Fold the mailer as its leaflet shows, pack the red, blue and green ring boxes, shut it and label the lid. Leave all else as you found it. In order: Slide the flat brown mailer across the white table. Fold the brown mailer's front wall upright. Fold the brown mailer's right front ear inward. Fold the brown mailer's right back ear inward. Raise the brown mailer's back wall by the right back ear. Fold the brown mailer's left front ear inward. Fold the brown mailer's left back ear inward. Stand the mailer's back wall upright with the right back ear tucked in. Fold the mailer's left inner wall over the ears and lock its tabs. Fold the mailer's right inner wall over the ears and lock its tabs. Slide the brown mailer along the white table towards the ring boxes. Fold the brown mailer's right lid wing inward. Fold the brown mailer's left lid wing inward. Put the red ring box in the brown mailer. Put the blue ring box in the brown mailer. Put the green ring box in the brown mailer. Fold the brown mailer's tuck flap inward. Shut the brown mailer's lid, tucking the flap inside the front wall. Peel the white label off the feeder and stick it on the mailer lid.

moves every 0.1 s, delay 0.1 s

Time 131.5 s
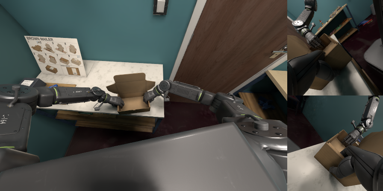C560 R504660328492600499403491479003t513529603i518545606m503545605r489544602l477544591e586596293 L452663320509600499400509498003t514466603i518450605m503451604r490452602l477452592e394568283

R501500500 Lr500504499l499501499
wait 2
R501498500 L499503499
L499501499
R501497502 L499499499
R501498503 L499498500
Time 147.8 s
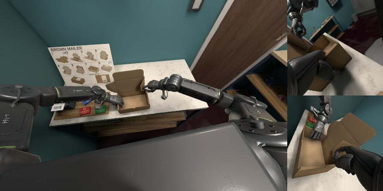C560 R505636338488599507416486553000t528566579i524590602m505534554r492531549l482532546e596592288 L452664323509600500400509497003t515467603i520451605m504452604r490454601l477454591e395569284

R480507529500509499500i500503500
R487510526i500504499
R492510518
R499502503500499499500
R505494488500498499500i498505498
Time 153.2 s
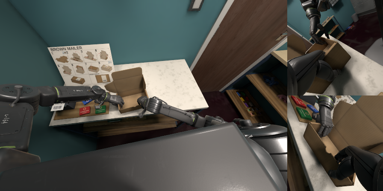C560 R492654319498600503444497583023t512522605i518557605m504557605r490557603l477559592e577614273 L452663323509600499400509497003t516466603i520450605m504452604r490455601l477454591e395568284

Rt500504500i500495500m500495500r500494500l500495500
Rt500504500i500495500m500495500r500494500l500494500
Rt500505500i500495500m500495500r500494500l500494500
Rt500505500i500495500m500495500r500494500l501494500
Rt500505500i500494500m500495500r500494499l501494500
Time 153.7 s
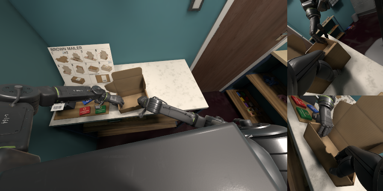C560 R492654319498600503444497583009t512528605i518550605m504550605r490548603l476551592e577614273 L452663323509600499400509497003t516466603i520450605m504452604r490455601l477454591e395568284

Rt500505500i500499500m500495500l500495500
Rt500505500m500495500
Rt500505498i499494498m500499499r500496500l500496500
Rt502515493i499487495m500497497
R500502500t502520490i499484494m500496497
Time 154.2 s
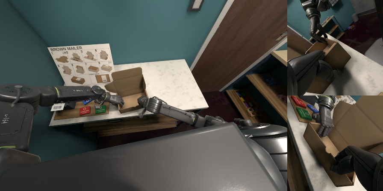C560 R492653319498600503444497583000t513533605i518548606m503544606r490542602l476544592e577614273 L452663323509600499400509497003t516466603i520450605m504452604r490455601l477454591e395568284

R499503500t502519491i499486494
Rt502520491i498485494l500499500
Rt502522489i498483493m501495498
Rt502525487i499482492m501495497
R500502500t503526486i502482492m501494497
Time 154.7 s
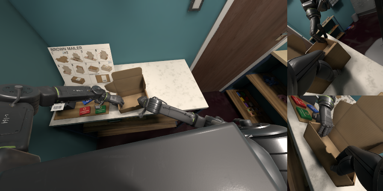C560 R492654319498600503444496583000t513535604i514546606m504543604r490540602l477541592e577614273 L452663323509600500400509497003t516466603i520450605m504452604r490455601l477454591e395569284

Ri501482492
hold
Lt501474487i497515494m500504498
L499504498t500491496i499505498m500502499r500501500
Rt501525486 L499500498t500501500i500499500m500499500r500499500l500499500
L499499498t500501500i501499500m500499500r500499500l500498500
L500497498501499500500t500502500i501499500m500498500r500498500l500497500
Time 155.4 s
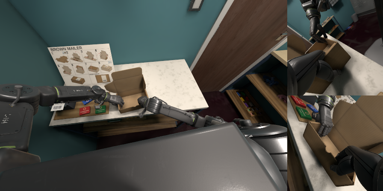C560 R492654319498600503444496583000t514535604i518546606m504543604r490540602l477541592e577614273 L452663323509600499400509498005t516467603i519448605m503451604r490454601l477454591e395568284

L500488498501493498500t500502500i501498500m500498500r500497500l500497500
L500478498502486496500t500507500i500495500m500494500r500492500l500493500
L500469498502481494500t498512501i499491500m500491501r500489501l499489501
Rt500525487m499495497 L499465498502478493500t498510501i498494500m500493501r500490501
L498464498502478493500t497506501i498498500l500493501
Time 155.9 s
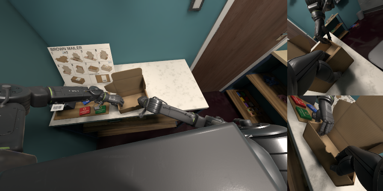C560 R492654318498600503444496583000t514535603i518546606m504543604r490540602l477541592e578614272 L452658322512599502402512487018t516474604i520442605m503445604r490447601l477446591e391564280

L494463498502478492500r500497500
Ri498481491m501495498r501496498 L481465495503480491500t499501500
L466468492504482490500m500499501
L451473493504485490500
L442479496504489492500
